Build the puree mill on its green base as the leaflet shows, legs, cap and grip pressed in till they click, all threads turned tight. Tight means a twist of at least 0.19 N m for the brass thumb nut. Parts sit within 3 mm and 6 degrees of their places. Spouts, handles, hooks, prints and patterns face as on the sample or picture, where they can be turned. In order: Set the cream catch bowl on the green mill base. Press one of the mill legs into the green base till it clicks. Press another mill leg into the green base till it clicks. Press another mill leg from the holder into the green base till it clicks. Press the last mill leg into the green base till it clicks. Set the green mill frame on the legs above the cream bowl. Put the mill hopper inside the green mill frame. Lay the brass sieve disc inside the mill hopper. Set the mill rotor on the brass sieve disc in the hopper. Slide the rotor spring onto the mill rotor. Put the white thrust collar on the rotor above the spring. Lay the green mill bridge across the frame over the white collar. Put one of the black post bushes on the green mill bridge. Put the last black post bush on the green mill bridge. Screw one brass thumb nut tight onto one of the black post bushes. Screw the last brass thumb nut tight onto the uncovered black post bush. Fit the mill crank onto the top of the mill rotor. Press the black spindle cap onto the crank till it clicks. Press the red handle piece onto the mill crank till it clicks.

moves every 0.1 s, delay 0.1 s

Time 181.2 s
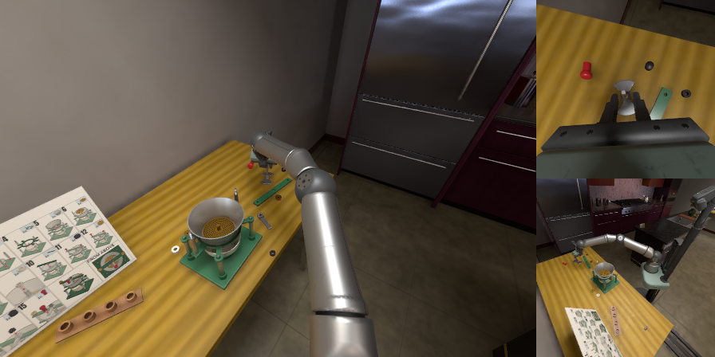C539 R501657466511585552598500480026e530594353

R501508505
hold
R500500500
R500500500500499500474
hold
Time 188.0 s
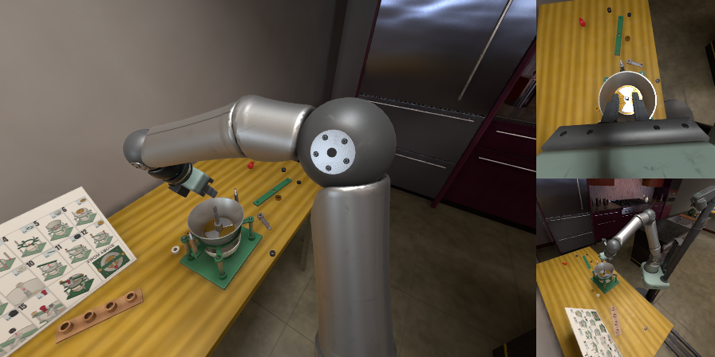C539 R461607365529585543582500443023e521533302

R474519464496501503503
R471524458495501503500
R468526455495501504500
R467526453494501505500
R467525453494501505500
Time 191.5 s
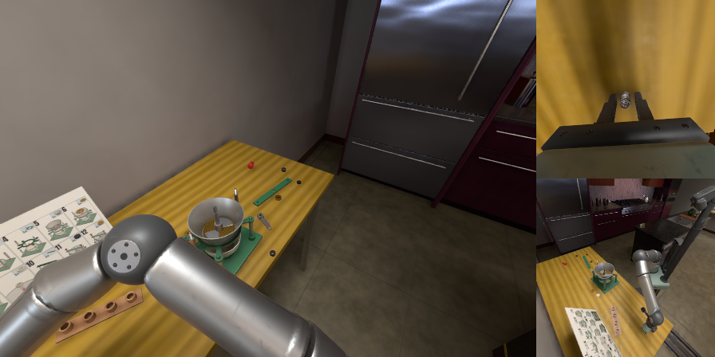C539 R384674258500600500578500437032e454574298

hold
R500500500500500500497
hold
R500500500500500500497
hold
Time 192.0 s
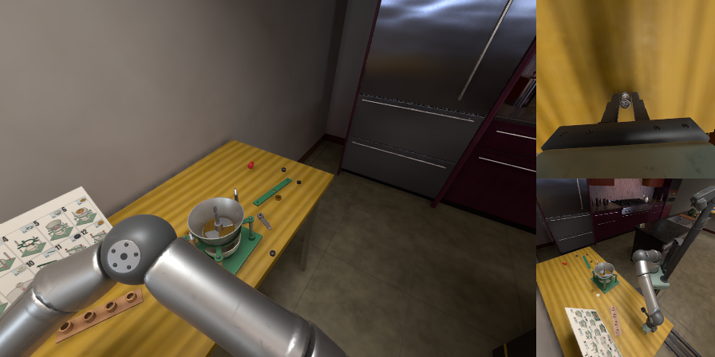C539 R384674258500600500578500437023e454574298

R500500500500500500497
hold
R500500500500500500497
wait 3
R500489500
R501478501e507491503
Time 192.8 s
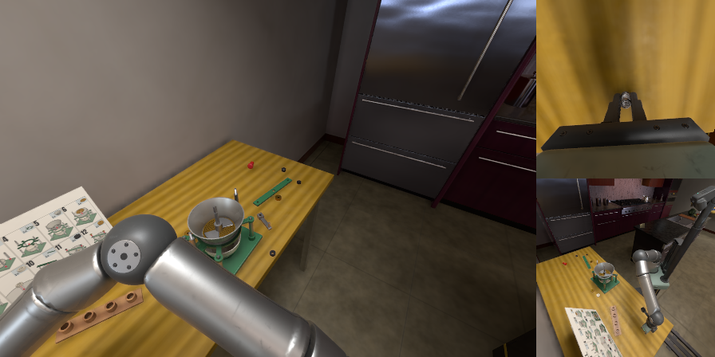C539 R384674258500600500578500437017e454574298

R505475507
R510478515
R517479524
R523479533500499500500
R527478540
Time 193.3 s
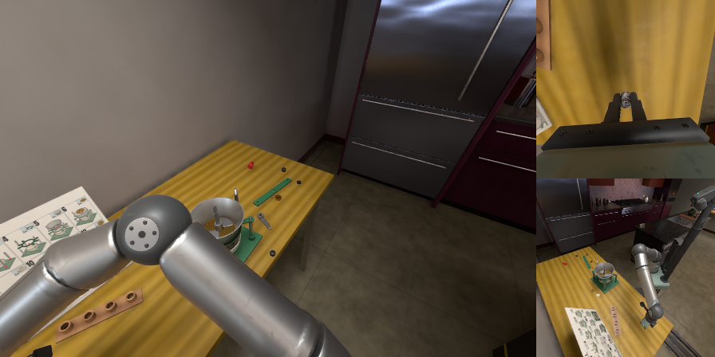C539 R389662264500600500578500437017e462566303

R530477542500499499500
R530477542e540481522
R530477542500499500500
R530477543500499500500
R530476542
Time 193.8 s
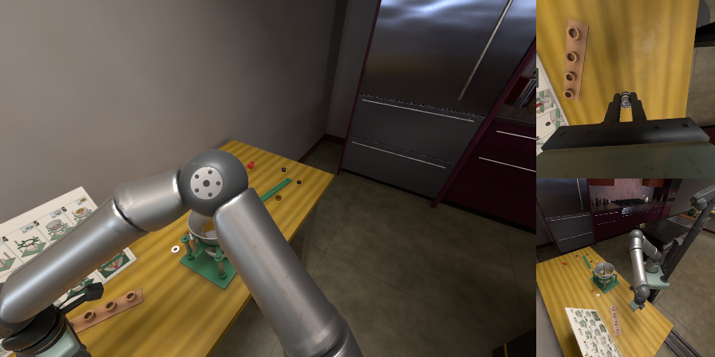C539 R403650285500600500579500439017e484554314

R529477542500499499500
R530477542
R530477543500499500500e539490507
R530477542e538493506
R529477542500499499500
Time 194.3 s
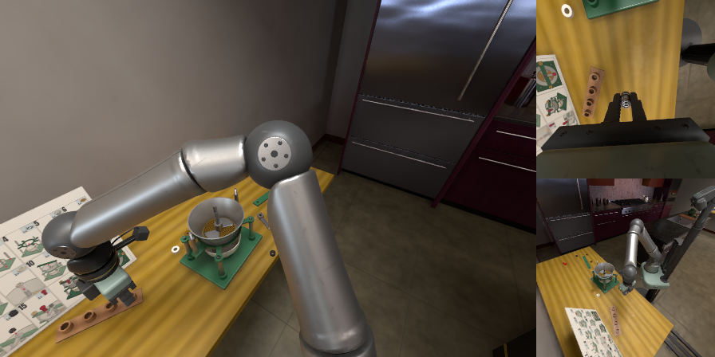C539 R422636311499600500580501440017e507546318

R529476542
R530477543500499500500
R530477543
R530477542
R530477542500499499500e525501503
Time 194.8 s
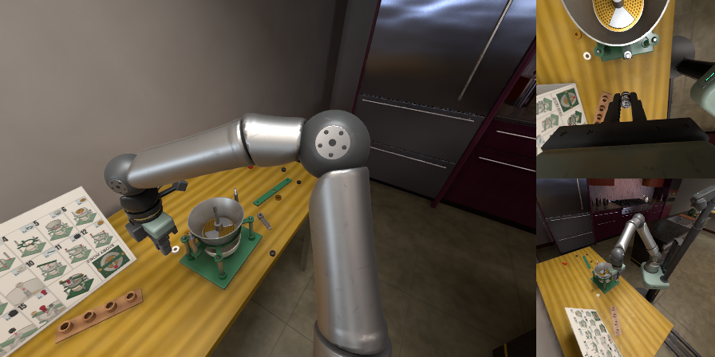C539 R438623334499600500581500442017e525543318

R529477542e522503505
R529477542500499500500e519503503
R527479539e516504502
R525482535e512504504
R519491528e509505505
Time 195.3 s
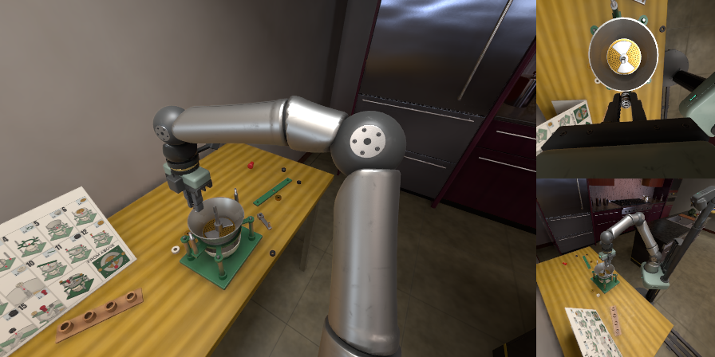C539 R455610357500600500582500443017e537544320

R515500521501499500500
R508510512
R503515505
R500511501
hold
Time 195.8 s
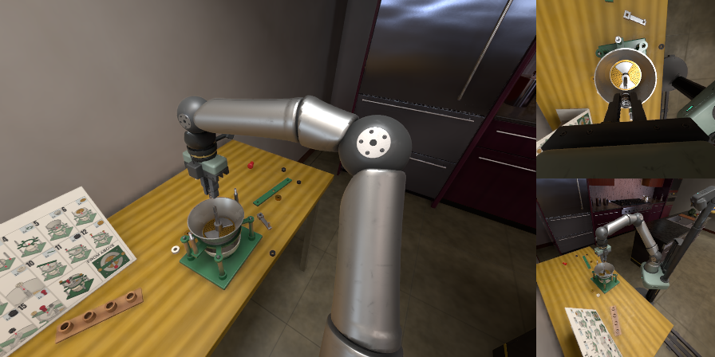C539 R462610367500600500583500444017e541547322

hold
hold
R501509499
R502517499
R501516500
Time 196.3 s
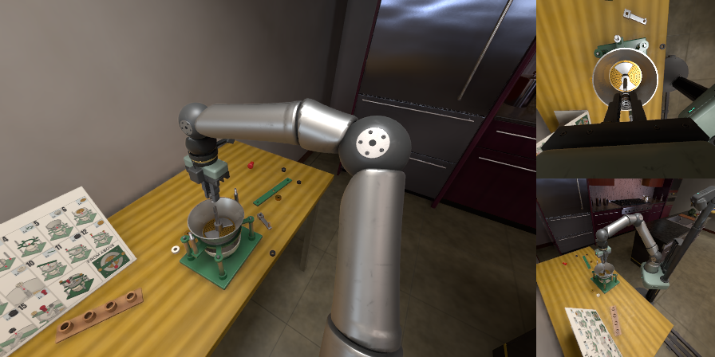C539 R462615367500600500583500444017e541547323

R500511500
R500511500
R500513500
R500515500
R500516500
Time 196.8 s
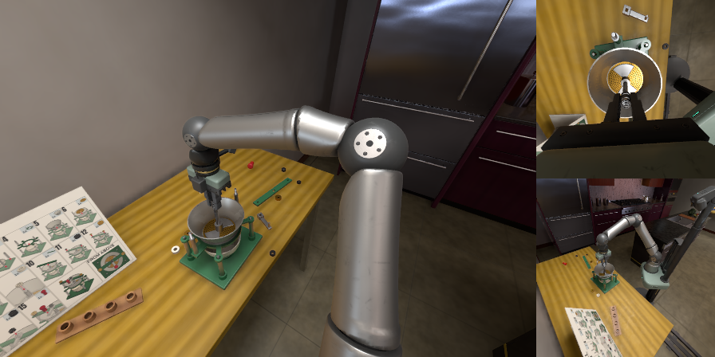C539 R462622367500600500583500444017e541548324

R500517500
R500517500e500507508
R500518500
R500518500
R500516500
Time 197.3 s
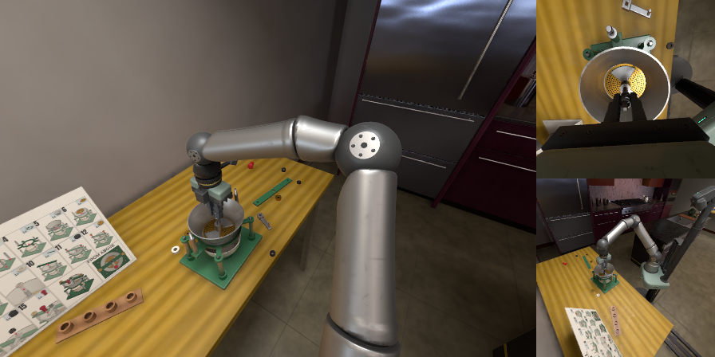C539 R462632367500600500583500444017e542552328

R500515500
R500513500
R500509500
R500504500
hold
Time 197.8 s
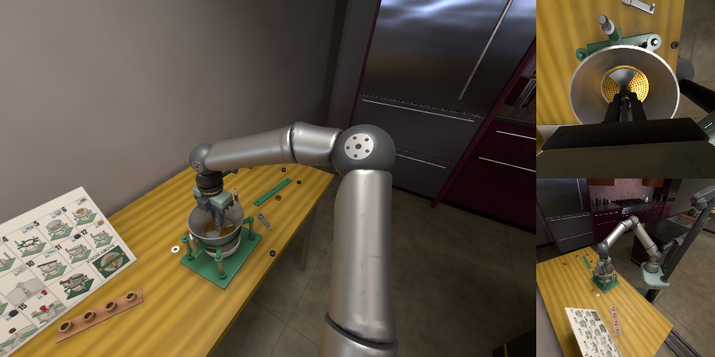C539 R462639367500600500583500444017e541554330

hold
R500500500500500500513
R500498500
R500489500
R500479500
R500472500
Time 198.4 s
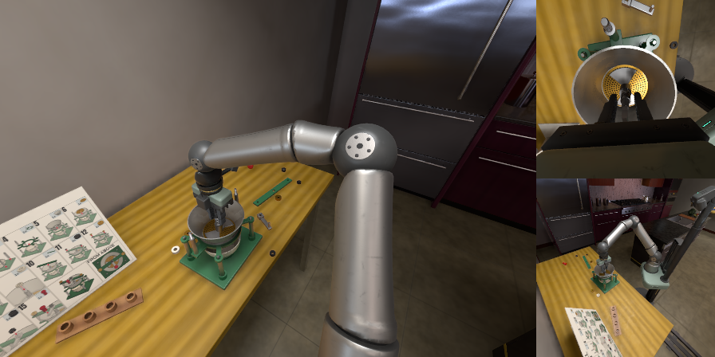C539 R462635367500600501583501444030e541553329

R500468500e502493492
R497465500500498500500
R493468500500495500503
R484480500500489500500
R475492499500484500500
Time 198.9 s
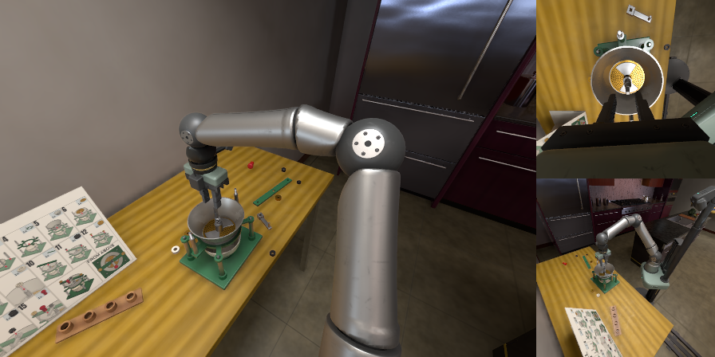C539 R460618367499600501586501449033e541549325

R466501500500479499500
R461505500500474499503
R458507499500472500500
R457507499500472500500e466524518
R456507499500471500500
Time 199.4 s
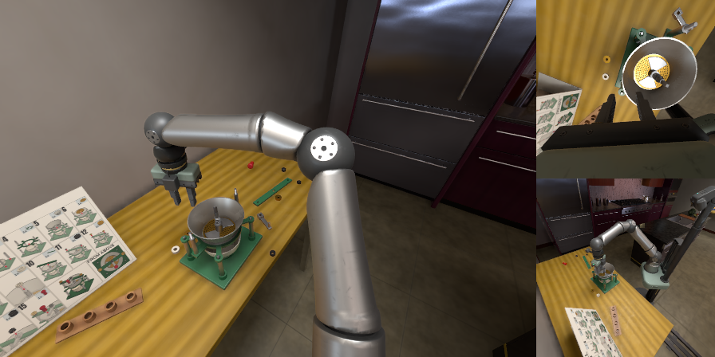C539 R440619367500600500600500493036e526557334

R457509500500471500505
R460514499500472500500
R463522499500473500500
R472536500500476501500
R483547500500481501500e489528512
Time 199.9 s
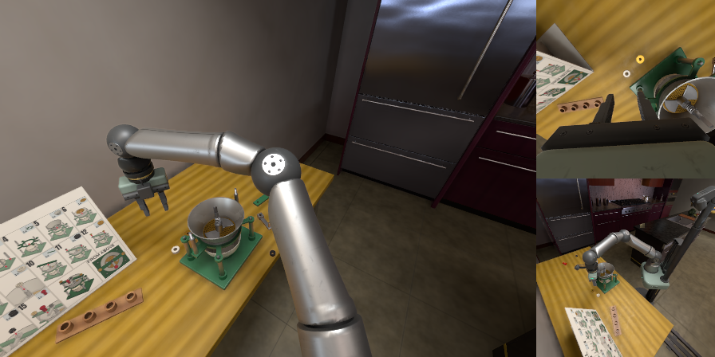C539 R418628366501600500589500545041e505570340

R497555501501489501500e501526514
R506558500501494501500e508523514
R512554500e511519512
R512548500500500500500e510517510
R509535500
